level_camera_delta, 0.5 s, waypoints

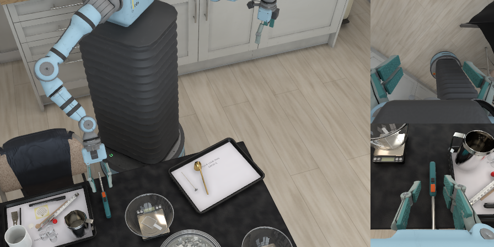R -313 1414 909, 20 72 -66, -96 0 -29, 48. L 329 1203 1526, 0 100 0, -46 0 -89, 120. Camera 1490, 0 76 65, 100 0 0

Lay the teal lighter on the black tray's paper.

R500527488500499501500 L501500500
